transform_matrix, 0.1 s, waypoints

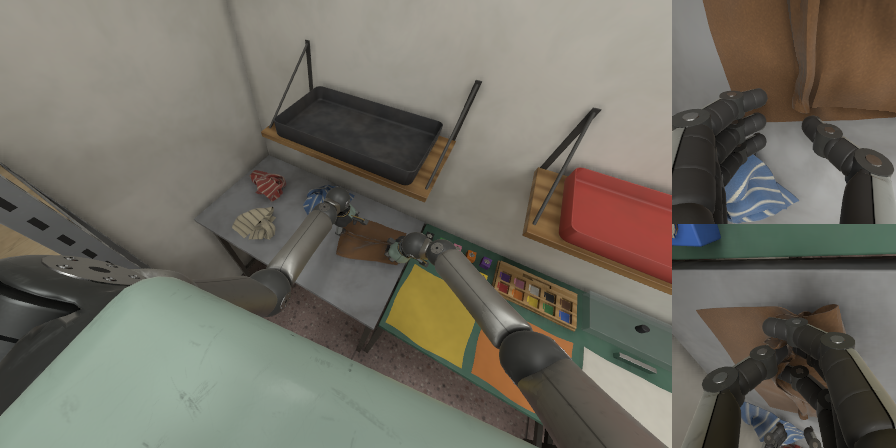R 626 1 30, 38 20 -90, -92 18 -35, 0, tips 0 -5 144, 23 -8 142, 0 12 150, -23 -6 144. L 657 208 48, 30 -4 -95, -94 13 -30, 31, tips 0 25 145, 23 -23 146, 0 -24 146, -23 -23 147. Base. Head 23 54. Camera 123 29 845, 53 22 -82, 39 -92 0
right matrix: -0.094 -0.920 0.382 0.626 -0.964 0.180 0.196 0.001 -0.249 -0.349 -0.903 0.030; gripper: 0.000; thumb: 0.000 -0.005 0.144; index: 0.023 -0.008 0.142; middle: 0.000 0.012 0.150; ring: -0.023 -0.006 0.144
left matrix: -0.138 -0.945 0.298 0.657 -0.990 0.132 -0.042 0.208 0.000 -0.301 -0.954 0.048; gripper: 0.031; thumb: 0.000 0.025 0.145; index: 0.023 -0.023 0.146; middle: 0.000 -0.024 0.146; ring: -0.023 -0.023 0.147
base: 0.000 0.000 0.000
head: 0.397 0.950

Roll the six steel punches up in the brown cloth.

right matrix: -0.095 -0.919 0.382 0.626 -0.964 0.181 0.195 0.001 -0.249 -0.349 -0.903 0.031; thumb: 0.000 -0.009 0.142; index: 0.023 0.010 0.146; middle: 0.000 0.011 0.146; ring: -0.023 0.007 0.146
left matrix: -0.138 -0.945 0.298 0.658 -0.990 0.132 -0.042 0.208 0.000 -0.301 -0.954 0.049; gripper: 0.030; thumb: 0.000 0.024 0.145
head: 0.395 0.948
